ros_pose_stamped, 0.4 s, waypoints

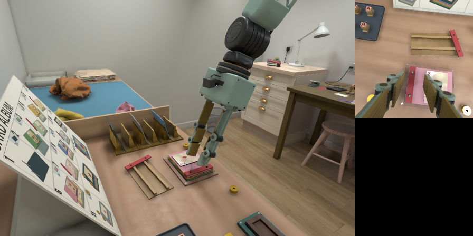R 616 -584 883, 35 0 -94, -1 -100 0, 47. Base. Camera 927 -168 1218, -45 -80 -40, -88 48 3
pose: {position: {x: 0.6157, y: -0.5840, z: 0.8834}, orientation: {x: 0.984, y: -0.003, z: 0.180, w: 0.001}}
gripper: {position: 0.0468}
base: {forward: 0.0000, left: 0.0000, turn_left: 0.000}

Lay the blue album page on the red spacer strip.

pose: {position: {x: 0.6093, y: -0.6543, z: 0.9164}, orientation: {x: 0.962, y: 0.000, z: 0.273, w: 0.000}}
gripper: {position: 0.1082}
base: {forward: 0.0000, left: -0.0004, turn_left: 0.000}
